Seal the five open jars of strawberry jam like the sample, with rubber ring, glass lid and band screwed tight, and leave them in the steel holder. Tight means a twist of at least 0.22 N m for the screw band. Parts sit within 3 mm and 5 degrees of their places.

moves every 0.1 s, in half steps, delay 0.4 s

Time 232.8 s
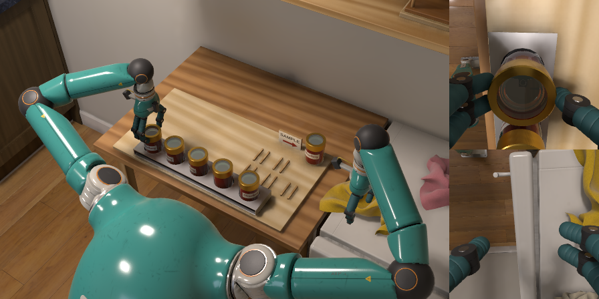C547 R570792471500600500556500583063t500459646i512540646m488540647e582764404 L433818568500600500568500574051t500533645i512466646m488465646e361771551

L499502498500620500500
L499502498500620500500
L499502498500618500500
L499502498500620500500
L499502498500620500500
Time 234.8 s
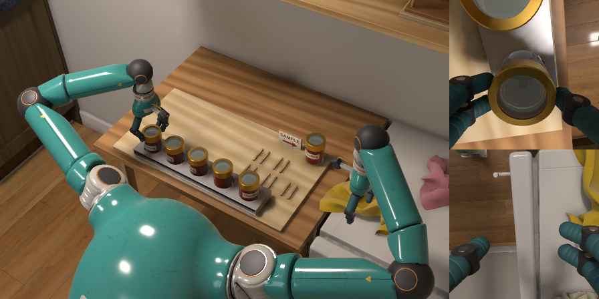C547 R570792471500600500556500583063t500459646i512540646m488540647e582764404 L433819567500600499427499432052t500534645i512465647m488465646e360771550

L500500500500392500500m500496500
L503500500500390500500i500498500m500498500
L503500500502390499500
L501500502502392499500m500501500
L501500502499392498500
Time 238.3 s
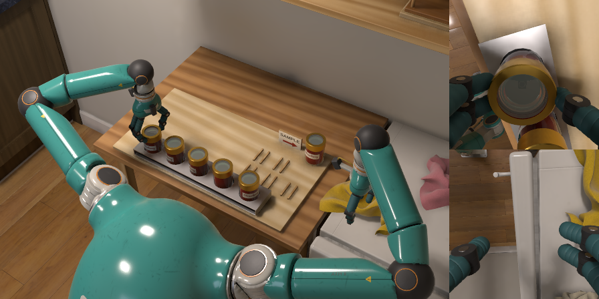C547 R570792470500600500556500583063t500459646i512540646m488540647e582764404 L433819567500600500585500553050t500533645i512466646m488467646e361771550

L497518500498592501500
L497518500498592501500
L497516500498592501500
L497518500500592503500
L497518500500592503500
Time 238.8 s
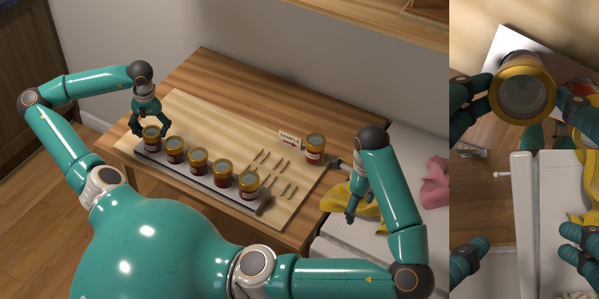C547 R570792470500600500556500583063t500459646i512540646m488540647e582764404 L433819567500600500596500472050t500534645i512466646m488467646e360771550

L496518501498592501500
L497518502498592501500
L497516502500592503500
L497518502500592503500
L497518502500592503500
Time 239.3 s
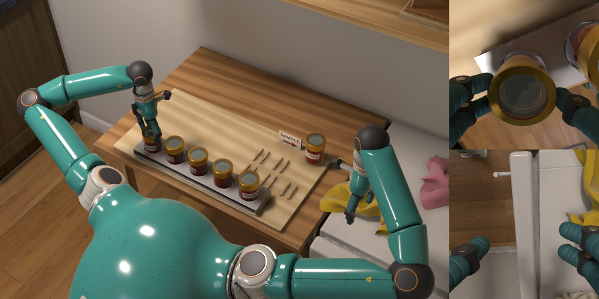C547 R570792470500600500556500583063t500459646i512540646m488540647e582764404 L433819567500600500542500409050t500533644i512466646m488467646e360772550

L497516502500592503500
L500518503498592501500
L500518503498566501500
L498518501498530501500
hold
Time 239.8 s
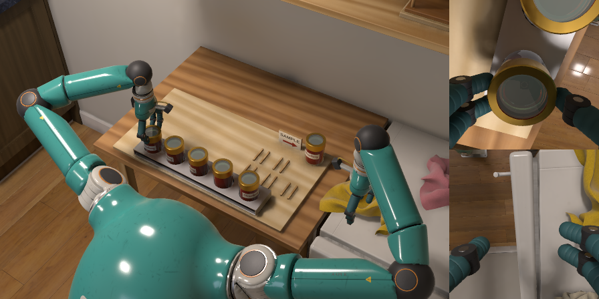C547 R570792470500600500556500583063t500459646i512540646m488540647e582764404 L432819567500600500460500408050t500533644i512466646m488467646e360772550

hold
L500510500t500478494i500518496m500518496
L500506500t500495499i500505500m500504500
L498506501t500501500i500499500m500499500
Lt500502500i500498500m500498500
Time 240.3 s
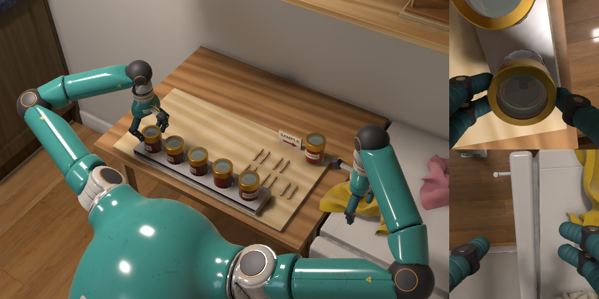C547 R570792470500600500556500583063t500459646i512540646m488540647e582764404 L432819568500600500424500436050t500533644i512466646m488467646e360772550

Lt500503500i500497500m500497500
L500500500t500505500i500495500m500495500
L500484500t500506501i500494500m500494500
L500464500i500496500m500496500
L502438499i500499500
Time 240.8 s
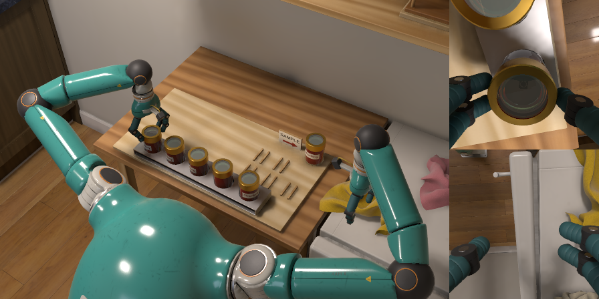C547 R570792470500600500556500583063t500459646i512540646m488540647e582764404 L432819568500600500423500436055t500536644i512463646m488464646e360772550

L502420499
L500418500
L500430500
L500458500
hold
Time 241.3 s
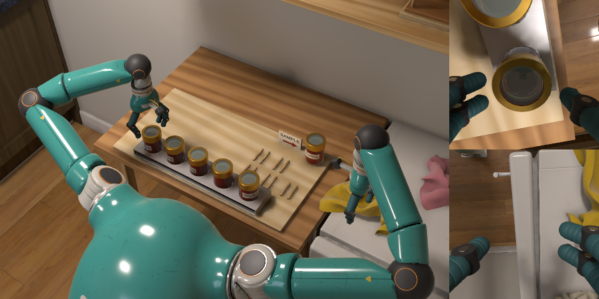C547 R570792471500600500556500583063t500459646i512540646m488540647e582764404 L432812568500600500423500436066t500542645i512458646m488459646e361772551

hold
hold
hold
hold
hold
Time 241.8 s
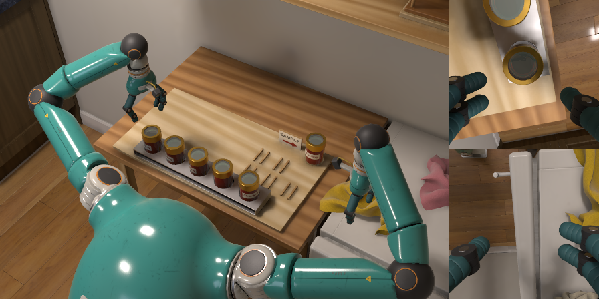C547 R570792471500600500556500583063t500459646i512540646m488540647e582764404 L432797568500600500423500437066t500542645i512458646m488459646e366773555

hold
hold
hold
hold
hold
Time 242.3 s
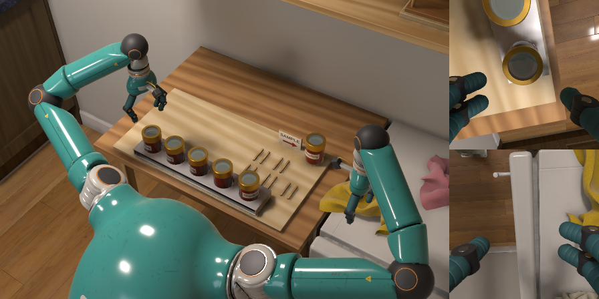C547 R570792471500600500556500583063t500459646i512540646m488540647e582764404 L432797568500600500423499437066t500542645i512458646m488459646e366773555

hold
hold
hold
hold
hold
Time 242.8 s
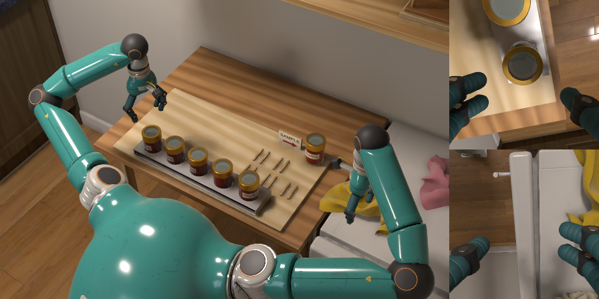C547 R570792471500600500556500583063t500459646i512540646m488540647e582764404 L432797568500600500423499437066t500542645i512458646m488459646e366773555

done
